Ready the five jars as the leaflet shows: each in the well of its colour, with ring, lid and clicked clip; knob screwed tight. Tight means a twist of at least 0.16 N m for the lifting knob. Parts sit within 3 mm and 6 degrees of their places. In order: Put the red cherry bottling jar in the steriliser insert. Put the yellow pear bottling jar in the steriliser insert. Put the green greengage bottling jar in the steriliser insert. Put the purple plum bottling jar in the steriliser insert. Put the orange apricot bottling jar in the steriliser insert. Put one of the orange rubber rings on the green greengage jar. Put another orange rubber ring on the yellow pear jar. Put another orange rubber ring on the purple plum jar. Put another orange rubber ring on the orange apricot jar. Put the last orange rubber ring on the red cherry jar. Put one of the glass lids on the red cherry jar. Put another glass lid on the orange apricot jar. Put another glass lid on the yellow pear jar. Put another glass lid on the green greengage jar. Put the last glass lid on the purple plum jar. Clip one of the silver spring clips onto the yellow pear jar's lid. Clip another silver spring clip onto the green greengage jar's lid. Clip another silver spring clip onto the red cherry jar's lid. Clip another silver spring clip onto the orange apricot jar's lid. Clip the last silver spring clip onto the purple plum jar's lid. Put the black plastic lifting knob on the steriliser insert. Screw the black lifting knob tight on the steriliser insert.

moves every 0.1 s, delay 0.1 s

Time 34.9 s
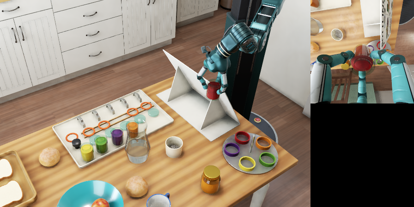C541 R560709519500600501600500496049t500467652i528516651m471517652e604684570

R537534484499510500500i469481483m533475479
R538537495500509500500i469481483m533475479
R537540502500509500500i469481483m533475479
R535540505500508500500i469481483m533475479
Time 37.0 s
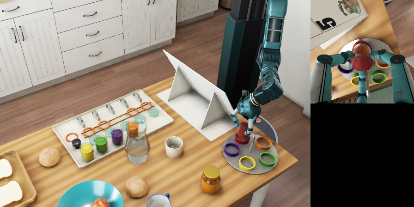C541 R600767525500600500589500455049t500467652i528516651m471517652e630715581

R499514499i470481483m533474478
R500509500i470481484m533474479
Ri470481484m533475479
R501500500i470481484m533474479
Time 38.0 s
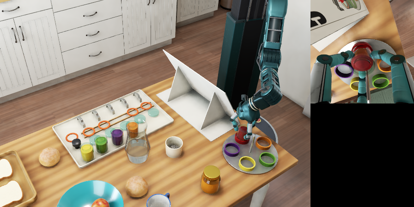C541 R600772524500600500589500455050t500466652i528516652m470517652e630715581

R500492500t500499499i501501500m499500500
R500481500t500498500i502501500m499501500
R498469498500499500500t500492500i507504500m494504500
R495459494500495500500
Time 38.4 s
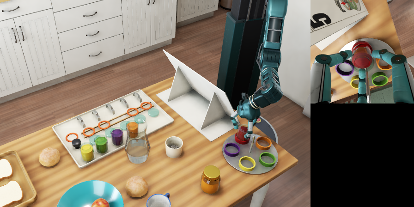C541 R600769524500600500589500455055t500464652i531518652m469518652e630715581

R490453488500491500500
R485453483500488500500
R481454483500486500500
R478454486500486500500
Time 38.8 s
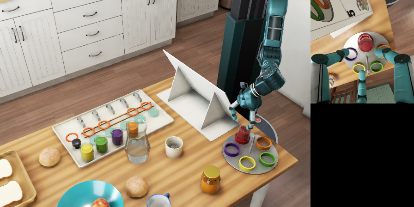C541 R596750519500600500594500466069t500457652i537521652m463521652e628709576

R475454492500487500500
R473455499500488500500
R471456507500489500500
R470458513500491500500
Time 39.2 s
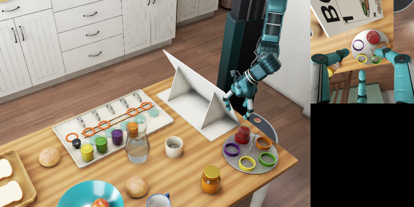C541 R587733515500600500598500482069t500457652i537521652m463522652e621699570

R468462519500493500500
R466468524500494500500
R464476528
R461484531500500500500
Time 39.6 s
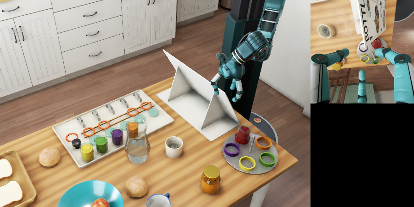C541 R572714523501600500600499496069t500457652i537521652m463522652e612695571

R460491534500503500500
R461496536500505500500
R463499538500506501500
R465499540500507501500
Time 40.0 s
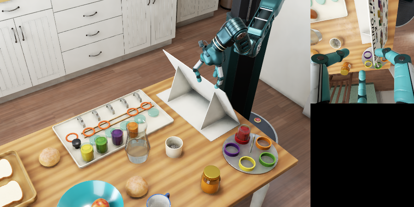C541 R555709537501600500600499493069t500457652i537521652m463522652e601694577

R466500541500508500500
R467500542500508500500
R469500543501509500500
R470500544501509500500
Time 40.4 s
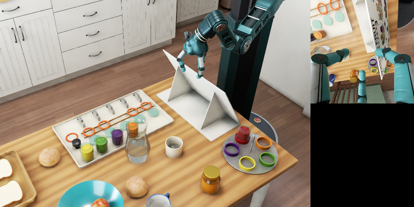C541 R540709554500600499598500482069t500457652i537521652m463522652e591696586

R472500545500509500500
R474500547500510500500
R476500548500511500500
R477501548500512501500
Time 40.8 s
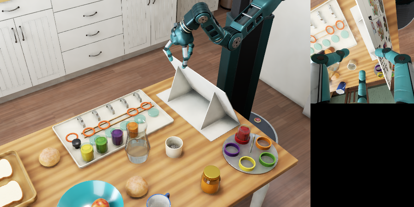C541 R529709570501600500596499471069t500457652i537521652m463522652e583697596

R479501548501512501500
R481500547501512500500
R485499541500510500500
R489499532500508500500
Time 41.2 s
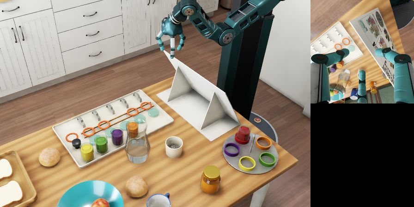C541 R519710591500600500589500455069t500457652i537521652m463522652e577697607

R494499520500505500500
R498499508
R500500501
hold
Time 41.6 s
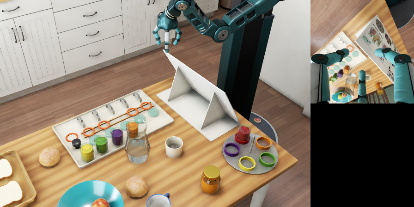C541 R514709603500600499584499446069t500457652i537521652m463522652e574696612

hold
B499500501
B497500505
B493500510
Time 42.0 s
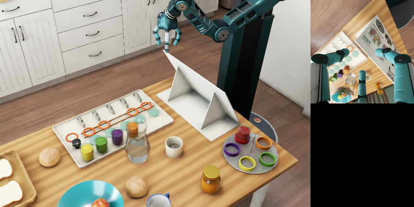C541 R514710603500600499584499446069t500457652i537521652m463522652e574696612

B489500516
B485500521
B482500526
R500500500 B479499532
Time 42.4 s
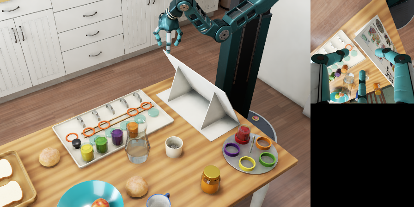C541 R516710601500600500586500450069t500457652i537521652m463522652e575696613

B475499537
R501500499 B471499541
B468499545
B466498551
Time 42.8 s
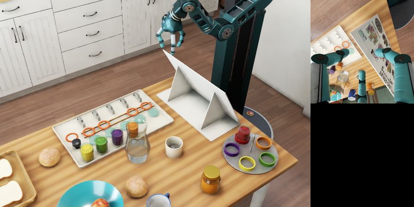C541 R520710598500600500591500459069t500457652i537521652m463522652e577696616

B463498556
B459498559
B456498563
B454497568
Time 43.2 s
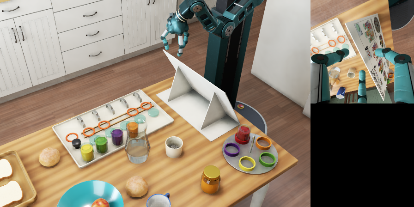C541 R525710595500600500596500472069t500457652i537521652m463522652e580697622

B452497572
B450496574
R500500499 B448496576
B447496578
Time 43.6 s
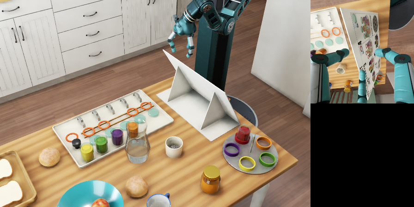C541 R533710592500600500600500493069t500457652i537521652m463522652e581697629

B445496580
R500500500 B444495584
B442495585
B442495585
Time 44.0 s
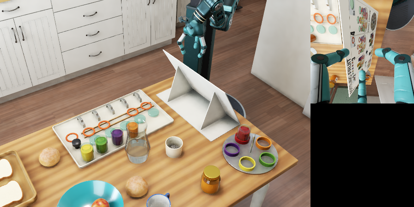C541 R544710590500600500599500516069t500457652i537521652m463522652e582696638

B441495585
B441495587
B441495587
B441495587
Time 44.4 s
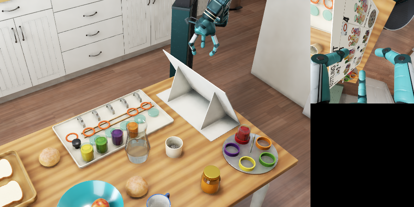C541 R557709592500600500590500544069t500457652i537521652m463522652e579696647

B441495586
B442495585
B443495584
B444495582
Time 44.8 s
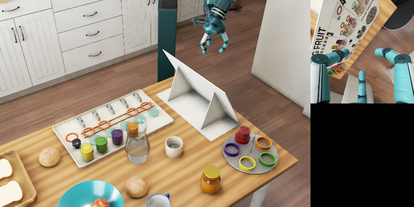C541 R566709595500600500577500563069t500457652i537521652m463522652e574696656

B445495580
B447495578
B448495575
B450495571
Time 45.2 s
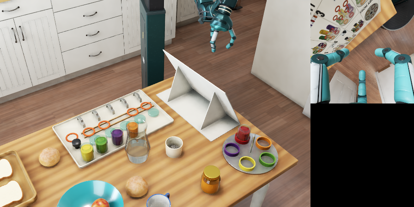C541 R574709602500600500559500581069t500457652i537521652m463522652e568696662

B453496567
R500500499 B455496562
B457497558
B460497554
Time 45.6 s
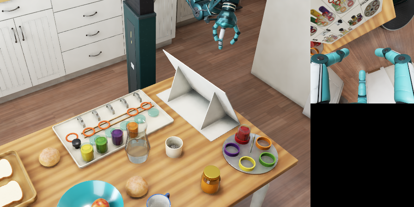C541 R582709610500600500538499593069t500457652i537521652m463522652e561696667

B463497550
B466498546
R500500500 B469498539
B473498535
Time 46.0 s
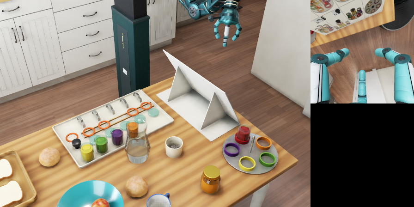C541 R585709617500600500521499598069t500457652i537521652m463522652e556696669

B476499530
B479499524
B483499521
B486499517
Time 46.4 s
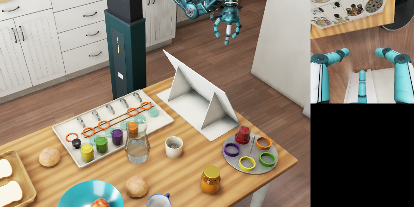C541 R586709620500600500511499599069t500457652i537521652m463522652e551696670

R500500500 B490499512
B494499508
B497499504
B496499502
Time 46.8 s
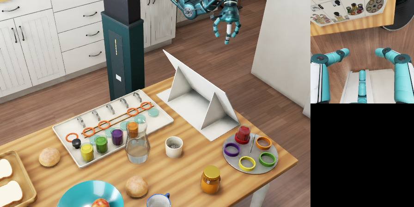C541 R586709621500600501506499600069t500457652i537521652m463522652e549696669

B490499498
B482499494
R498500498500500500500 B473500488
B464500481
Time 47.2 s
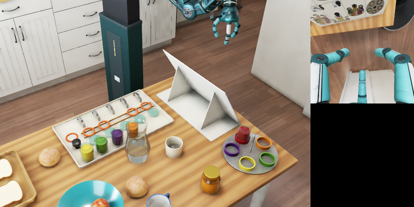C541 R586710621500600500506500600069t500457652i537521652m463522652e547696667

B456501477
B450502474
R498499499 B444502472
B439503473
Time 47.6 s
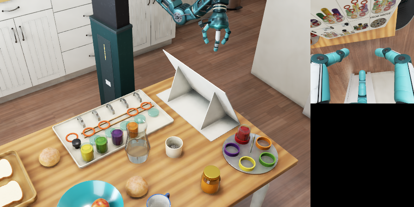C541 R569710603500600500509500600069t500457652i537521652m463522652e533696652

B434503473
B431503474
B429503475
B428504474
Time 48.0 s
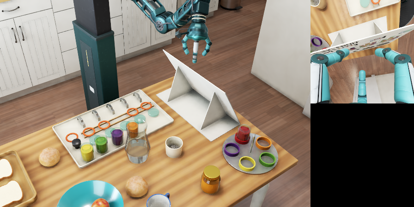C541 R542710578500600500516500599069t500457652i537521652m463522652e510696629

B427504475
B428503479
B431503482
B435503482
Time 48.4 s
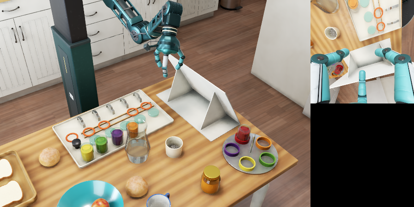C541 R510710551500600500523500597069t500457652i537521652m463522652e482696605

R502500502 B439503483
R502500502 B443502486
B449502488
B456502490
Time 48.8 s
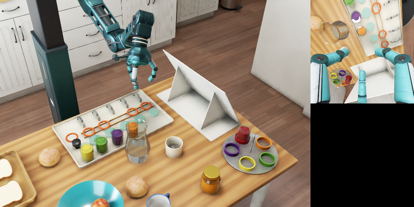C541 R485709534500600500529499596069t500457652i537521652m463522652e457696587

B464502491
B472501495
B481501498
B490501500
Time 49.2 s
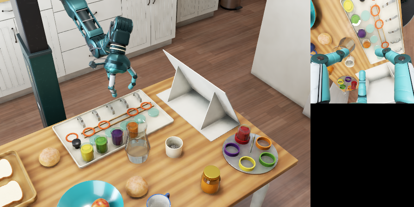C541 R465709521500600501532499595069t500457652i537521652m463522652e442696576

hold
hold
hold
hold
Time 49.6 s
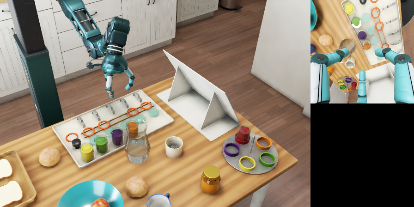C541 R463709520500600500532500595069t500457652i537521652m463522652e440696575

hold
hold
R500500500
hold
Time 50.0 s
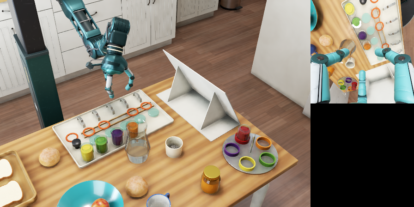C541 R463709519500600500532500595069t500457652i537521652m463522652e439696575

hold
R500501500 B500500500
R500506500e500507500
R500514500e500515500
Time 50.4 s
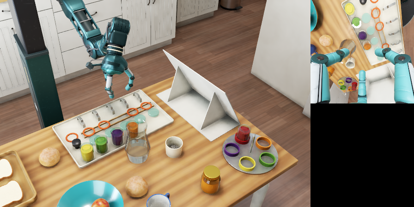C541 R463710519500600500532500595069t500457652i537521652m463522652e439696575

R500521501e500521500
R500526500e499524501
R500527500e499525502
R500523500e499522501
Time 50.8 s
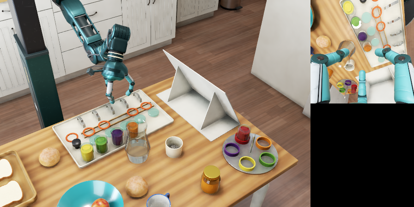C541 R463718519500600500532500595069t500457652i537521652m463522652e439705575

R500520500e500520500
R500520500e500520500
R500519500e500520499
R500520500e500521500
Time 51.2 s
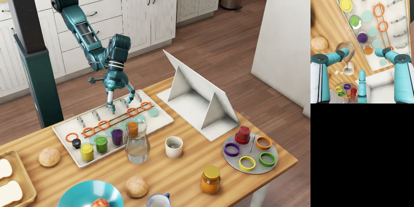C541 R463727519500600500532500595069t500457652i537521652m463522652e439714576

R500519500e500520499
R500514500e501517498
R500506501
hold
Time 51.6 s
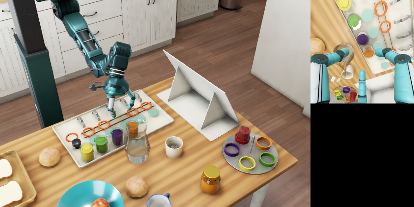C541 R463735519500600500532500595069t500457652i537521652m463522652e439722575

hold
R499501500
hold
R499501499
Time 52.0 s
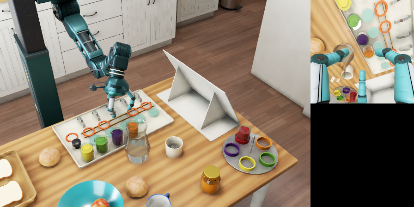C541 R463736519500600500532500595069t500457652i537521652m463522652e439723575

R494505496500502500500
R486511491500504500500
R477517485500507500500
R471522481500509500500
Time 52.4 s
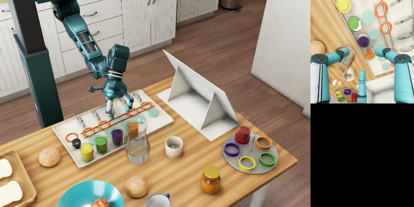C541 R461737518500600500534500594069t500457652i537521652m463522652e438724575

R468525479500511500500
R467526478499511500500
R466526477499511500500
R466526478500511500500
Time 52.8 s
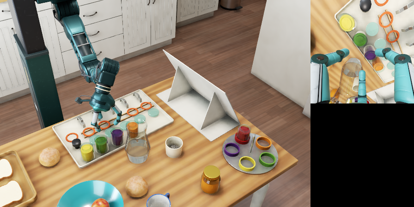C541 R447748508500600500548500587069t500457652i537521652m463522652e429727572

R468524478500510500500
R470523480499509500500
R477519484499508501500
R484514489500506501500
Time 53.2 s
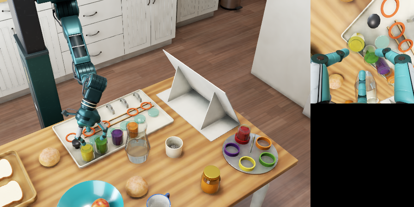C541 R434759499501600501561499579069t500457652i537521652m463522652e422728569

R491507494
hold
R500500501499500500500
hold
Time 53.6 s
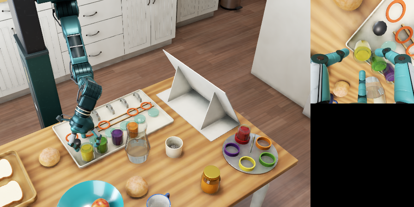C541 R429763496500600501565499576069t500457652i537521652m463522652e419727567

hold
R500511500
R500522500
R500525501
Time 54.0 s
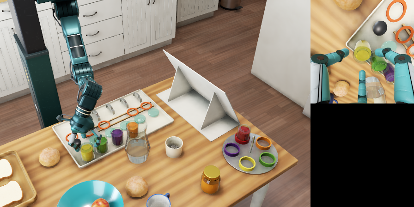C541 R429764496500600500565500576069t500457652i537521652m463522652e419728568

R500521500
R500513500
R500504500
hold
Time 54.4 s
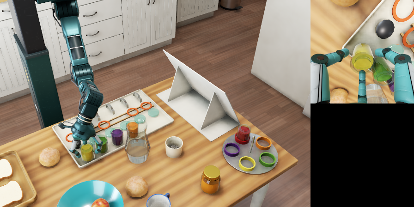C541 R429772496500600500565500576069t500457652i537521652m463522652e419730569

hold
Rt500505500i495497500m505497500
R500501500t500510500i491495500m509495500
Rt500511500i490494500m510494500
Rt500504500i497498500m503498500
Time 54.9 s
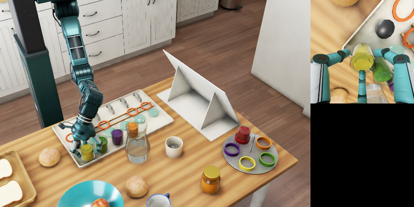C541 R429773496500600500565500576060t500461652i533519652m467519652e419730570

Rt500505498i491495497m508495497
R500498500t500516494i477487490m522488490
R500487500t500527488i465480480m533481481
R500473500500499500500t500527488i465480479m534481480
R501458500i466480480m533481481
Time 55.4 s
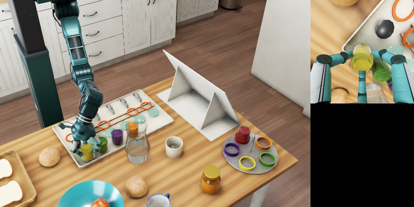C541 R429771496500600500565500576049t500467651i529517652m472516651e419730569

R504449502500499500500
R514447505500495500500
R524451509500491500500
R531454511500489500500
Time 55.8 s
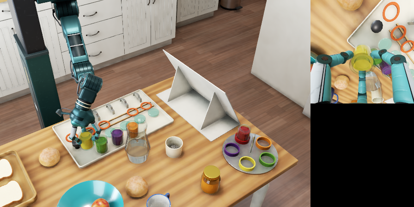C541 R432752497500600500562500578049t500467651i529517652m472516651e422724566

R533455512500489500500
R533455512501489500500
R532455512501489500500
R532456512500489500500
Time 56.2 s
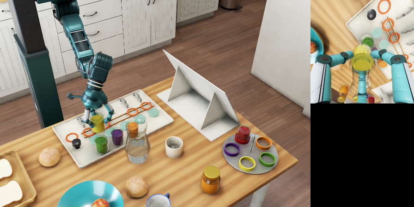C541 R443735501500600500551500586049t500467651i529517652m472516651e430714565

R533456512500489500500
R533456512500488500500
R532455513500488499500
R531456513500489499500
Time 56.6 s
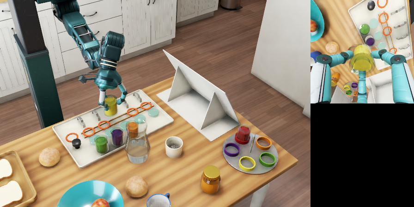C541 R459714507499600500534500594049t500467651i529517652m472516651e439701565

R529459513500490499500
R523467511500492500500
R516476508500494500500
R509487504
